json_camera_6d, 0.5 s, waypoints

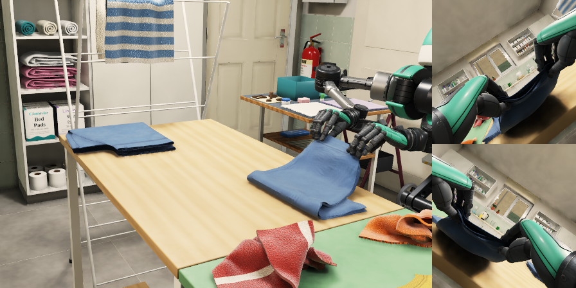R 314 -17 1409, -60 71 -36, -40 -66 -63, 0, tips 15 39 124, 21 55 127, 2 53 126, -13 48 121, -27 49 109. L 375 20 1298, -80 60 0, 55 75 37, 0, tips 15 -38 125, 21 -54 127, 4 -52 126, -13 -47 121, -28 -49 110. Base. Camera 478, 3 -96 -29
{"right": {"position": [0.314, -0.017, 1.409], "rotation": [0.689, 0.235, -0.686, -0.405, -0.660, -0.633], "gripper": 0.000, "thumb": [0.015, 0.039, 0.124], "index": [0.021, 0.055, 0.127], "middle": [0.002, 0.053, 0.126], "ring": [-0.013, 0.048, 0.121], "little": [-0.027, 0.049, 0.109]}, "left": {"position": [0.375, 0.020, 1.298], "rotation": [-0.224, -0.293, 0.929, 0.555, 0.746, 0.369], "gripper": 0.000, "thumb": [0.015, -0.038, 0.125], "index": [0.021, -0.054, 0.127], "middle": [0.004, -0.052, 0.126], "ring": [-0.013, -0.047, 0.121], "little": [-0.028, -0.049, 0.110]}, "base": [0.000, 0.000, 0.000]}

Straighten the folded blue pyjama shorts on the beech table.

{"right": {"position": [0.194, -0.132, 1.303], "rotation": [0.683, 0.239, -0.690, -0.421, -0.643, -0.640], "gripper": 0.000, "thumb": [0.020, 0.076, 0.104], "index": [0.019, 0.029, 0.115], "middle": [0.005, 0.042, 0.120], "ring": [-0.013, 0.048, 0.122], "little": [-0.027, 0.050, 0.109]}, "left": {"position": [0.255, -0.090, 1.196], "rotation": [-0.231, -0.289, 0.929, 0.576, 0.729, 0.370], "gripper": 0.000, "thumb": [0.021, -0.079, 0.103], "index": [0.019, -0.029, 0.114], "middle": [0.005, -0.041, 0.120], "ring": [-0.013, -0.047, 0.122], "little": [-0.028, -0.050, 0.110]}, "base": [0.000, 0.000, 0.000]}
